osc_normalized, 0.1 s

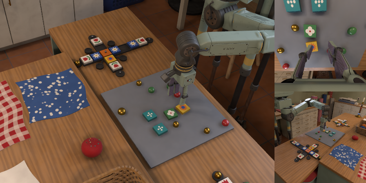R 640 123 60, 0 0 -100, -28 -96 0, 48. Camera 1446 625 1054, -52 -45 -73, -70 72 5

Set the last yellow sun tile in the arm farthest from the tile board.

[-0.003, 0.055, -0.017, 0.005, 0.000, 0.055, 0.20]
